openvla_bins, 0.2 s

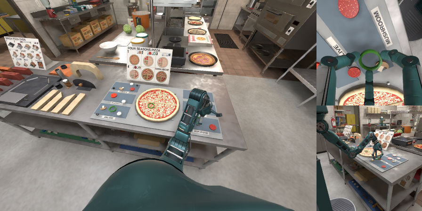R 253 85 687, 0 64 77, -93 28 -23, 49, tips 0 -31 153, 31 18 152, -28 16 152. Base. Head -14 50. Camera 656, 0 -64 -77

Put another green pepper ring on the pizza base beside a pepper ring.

97 118 130 128 124 123 59 128 128 128 128 128 128 128 128 128 128 128 128 128 128
